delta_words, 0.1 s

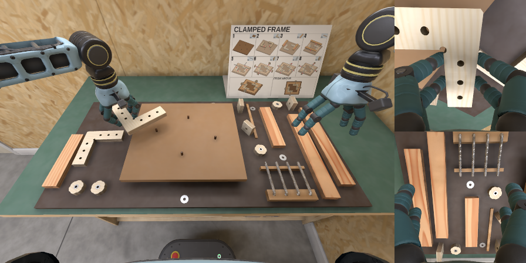R 337 333 275, 0 98 -21, -100 0 0, 112, tips 19 -66 131, 19 66 131, -19 66 131, -19 -66 131. L -245 401 377, -1 100 1, -78 0 -63, 33, tips 19 25 130, 19 -24 131, -19 -25 131, -19 25 131. Base. Head 0 52. Camera 528, 0 79 61, 100 0 0

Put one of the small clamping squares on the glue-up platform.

R right 0 tipaway 0t500500500i500500500m500500500r500500500 L right 57 down 11 near 34 tipnear 1 cw 23 close 15t500477491i500535482m500536482r500464482 E500500
